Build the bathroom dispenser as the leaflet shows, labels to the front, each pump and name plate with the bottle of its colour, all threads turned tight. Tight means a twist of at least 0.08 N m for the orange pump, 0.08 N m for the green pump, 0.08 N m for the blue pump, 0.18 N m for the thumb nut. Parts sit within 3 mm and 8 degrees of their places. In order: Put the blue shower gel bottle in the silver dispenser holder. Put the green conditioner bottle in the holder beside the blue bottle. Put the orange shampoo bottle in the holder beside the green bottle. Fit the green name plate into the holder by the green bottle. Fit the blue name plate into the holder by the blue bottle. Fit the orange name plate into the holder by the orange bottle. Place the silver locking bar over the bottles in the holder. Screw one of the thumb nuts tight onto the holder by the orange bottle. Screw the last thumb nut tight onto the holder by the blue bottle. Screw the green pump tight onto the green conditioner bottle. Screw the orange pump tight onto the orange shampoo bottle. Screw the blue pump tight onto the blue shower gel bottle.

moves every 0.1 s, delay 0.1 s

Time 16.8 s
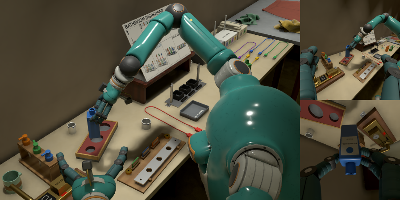C533 R453677505444582492515500401037t500473645i512527646m488527646e527605568 L468634402483506598598494518126t500575645i512426647m488426647e531681330

B500495481
B501492469
B501490458
B501488448
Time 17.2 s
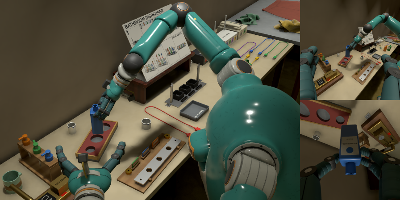C533 R456677514443582495510500400037t500473645i512527646m488527646e533605573 L466634410488506599599494512126t500575645i512426647m488426647e524681335

B501486440
R500500500 B501484434
B501483428
R500500501500501500500 B501482424
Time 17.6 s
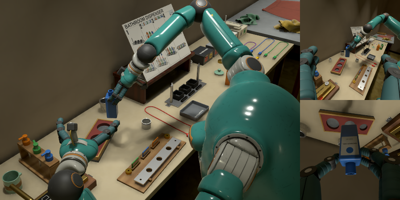C533 R469677541443582505492500400037t500473645i512527646m488527646e555605585 L460634437506506600600494495126t500575645i512426647m488426647e505681353

B500482422
B500482423
B501482424
B501483427
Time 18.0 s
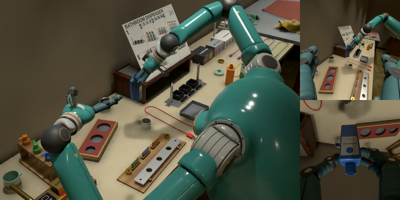C533 R493677573446582518468500405037t500473645i512527646m488527646e587605596 L461634474529506595596494471126t500575645i512426647m488426647e484681382

B501484432
R500500499 B501486440
B501488448
B500490457
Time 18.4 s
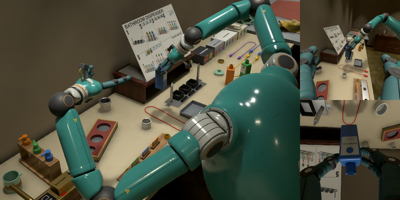C533 R520677596451582529449500414037t500473645i512527646m488527646e617605599 L468634506548506587588494452126t500575645i512426647m488426647e472681411

B500492466
B501495477
B501498489
hold
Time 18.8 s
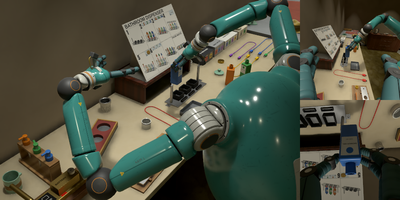C533 R536677605454582534440500420037t500473645i512527646m488527646e633605598 L475633522557506582582495443126t500575645i512426647m488426647e468681427

hold
hold
hold
hold
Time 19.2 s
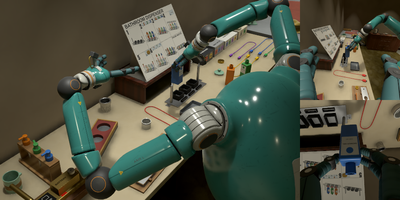C533 R536677605455582534440500420037t500473645i512527646m488527646e633605598 L474634522557506582582495443126t500575645i512426647m488426647e468681427

hold
hold
R505500510
R512501522
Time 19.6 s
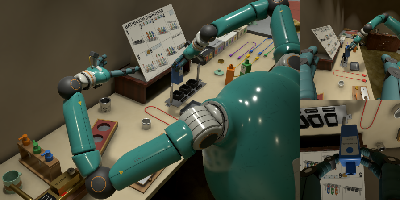C533 R537677606455582534440500420037t500473645i512527646m488527646e633605598 L474634522557506582582494443126t500575645i512426647m488426647e468681427

R519503536
R524504547e526510501
R527508552e525510500
R527510554501500500500e521512501
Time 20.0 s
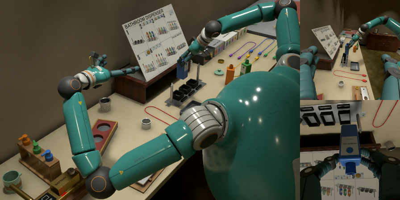C533 R545678623454582534440500420037t500473645i512527646m488527646e642608599 L475633522557506582582495443126t500575645i512426647m488426647e468681427

R528516554e516516503
R526517554e511514503
R526525551e505515505
R524528547501500500500
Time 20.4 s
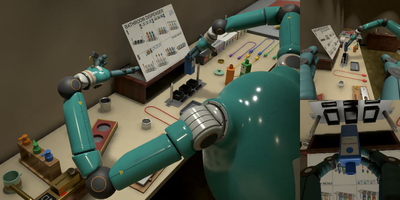C533 R556686647454582534440500420037t500473645i512527646m488527646e649614600 L475634522557506582582494443126t500575645i512426647m488426647e468681427

R519531537
R513530527
R507526514501500500500
R502520504
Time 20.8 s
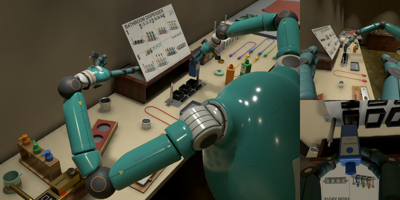C533 R563699661454582534440500420037t500473645i512527646m488527646e648622602 L475633522557506582582495443126t500575645i512426647m488426647e468681427

R500511500
hold
R500500500
hold
R499500499
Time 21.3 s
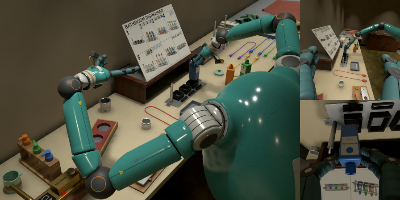C533 R563703662454582535440500420037t500473645i512527646m488527646e647625603 L475633522557506582582495443126t500575645i512426647m488426647e468681427

R497504495500499501500
R495509492
R497512494
R499512498
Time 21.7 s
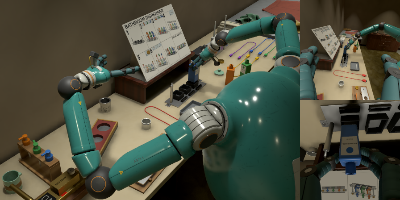C533 R562705660453581534441500419037t500473645i512527646m488527646e646625603 L475634522557506582582494443126t500575645i512426647m488426647e468681427

R501512500499500500500
R500512500
R500512500
R500512500
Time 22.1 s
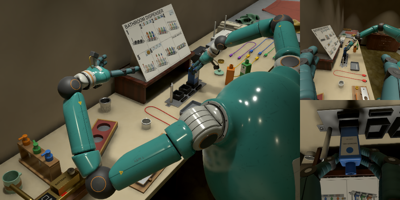C533 R561711659453581534441499419037t500473645i512527646m488527646e645627604 L475634522557506582582494443126t500575645i512426647m488426647e468681427

R500507500
R500502500
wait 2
Rt500507498i500494499m500494499
Rt500501500i500499500m500499500
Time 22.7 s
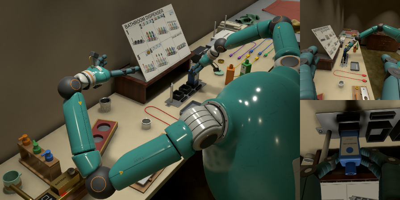C533 R562713659453581534441499419038t500473645i512527646m488527646e644629605 L475634522557506582582494443126t500575645i512426647m488426647e468681427

Rt500499500i500501500m500501500
Rt500498500i500503500m500503500
Rt500497500i500503500m500503500
hold
Rt500498500m500502500
Rt500498500i500501500
R503495498i500501500
R508485494
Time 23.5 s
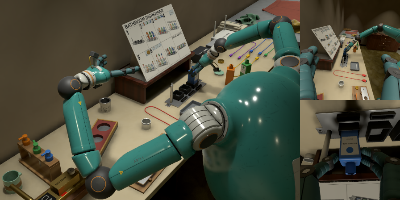C533 R562713659453581534441499419046t500468645i512531647m488531647e644629605 L475634522557506582582494443126t500575645i512426647m488426647e468681427

R513478491i500501500e518484492
R516475489501499499500
R521474493503493495500t500492500i500508500m500507500
R529475500505485489500
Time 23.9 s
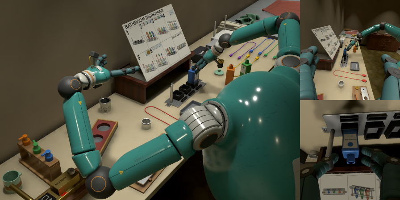C533 R567705656453581534441500419047t500467645i512532647m488532647e651623602 L475633522557506582582495443126t500575645i512426647m488426647e468681427

R539476507507480484500i500506500m500506500
R547478513508477479500
R551482517507476474500
R551486519505477471500
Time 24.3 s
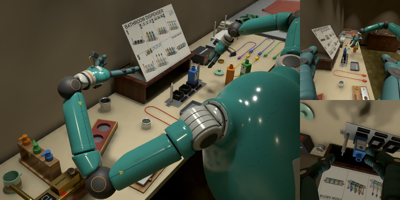C533 R583695659463587532468520407061t500460645i512539647m488538647e662620597 L475634522557506582582494443126t500575645i512426647m488426647e468681427

R550491521504478469500
R549496523502479467500e485495504
R547501523500480466500e475496510
R544504523498482464500
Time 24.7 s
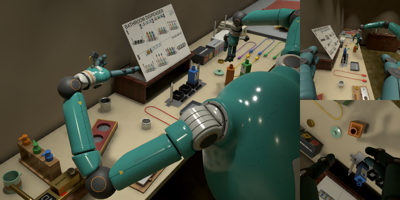C533 R606691668494595530512531406062t500460645i512539647m488539647e660619597 L475634522557506582582494443126t500575645i512426647m488426647e468681427

R540510522497484463500
R534515520496487463500
R527518516496490470500
R518519512497494482500
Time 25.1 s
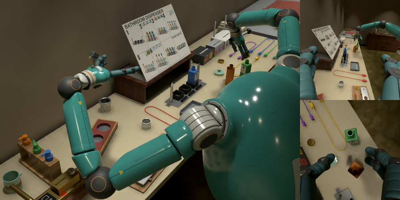C533 R625695677536588529546510412062t500460645i512539647m488539647e646621602 L475634522557506582582495443126t500575645i512426647m488426647e468681427

R511515507499498492500
R505507503
hold
hold
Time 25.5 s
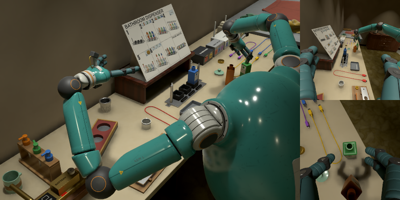C533 R630700681549582529551500414062t500460645i512539647m488539647e640626605 L475633522557506582582495443126t500575645i512426647m488426647e468681427

hold
hold
R500511500500498500500
R501521500500497500500
R506525503500497500500
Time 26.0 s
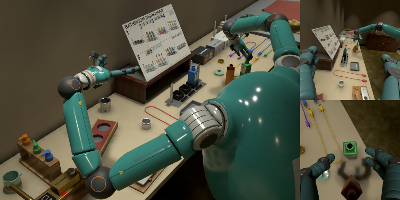C533 R630702681549582530552500415062t500460645i512539647m488539647e640627605 L475633522557506582582495443126t500575645i512426647m488426647e468681427

R510523507
R512521508
R511518506
R507511504
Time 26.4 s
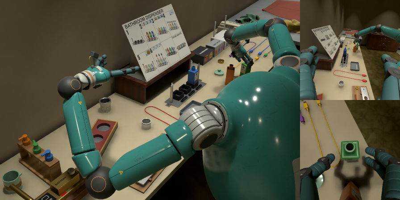C533 R634712683548582531554500416062t500460645i512539647m488539647e639633606 L475634522557506582582494443126t500575645i512426647m488426647e468681427

hold
hold
Rt500504500i500496500m500496500
Rt500512500i500488500m500488500
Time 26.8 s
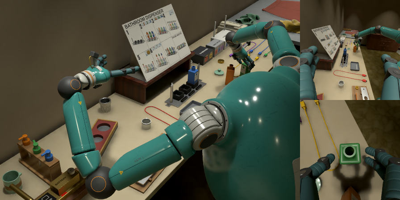C533 R635715684548582531554500416062t500460645i512539647m488538647e639635606 L475634522557506582582495443126t500575645i512426647m488426647e468681427

Rt500512500i500488500m500488500
Rt500512500i500488500m500488500
Rt500502500i500498500m500498500
Rt500506499i500495499m500495499
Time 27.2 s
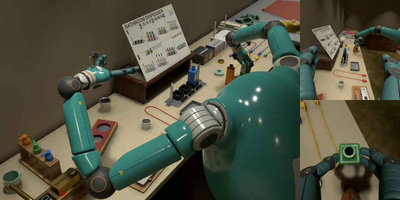C533 R636715684548582531554500416038t500472645i512527647m488527647e639635606 L475634522557506582582494443126t500575645i512426647m488426647e468681427

Rt500512496i500491497m500491497
Rt500515496i500489497m500489497
R500498500t500514496
R500489500t500515496i500488497m500488497
R499479500
R499475499
R500476499
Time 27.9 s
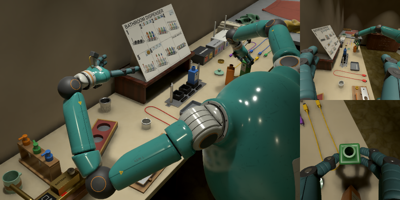C533 R635711684548582531554500416037t500473645i512527646m488526646e640632606 L475633522557506582582494443126t500575645i512426647m488426647e468681427

R501485500
hold
R500500500
hold
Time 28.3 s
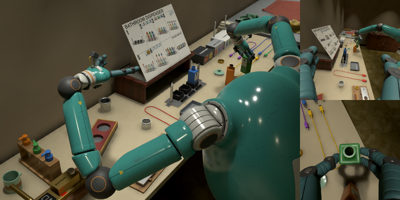C533 R636704684548582531555500416037t500473645i512527646m488526646e642629605 L475634522557506582582494443126t500575645i512426647m488426647e468681427

R499498501
R493490503500499500500
R485479506500496500500
R473466507500489500500e492483498
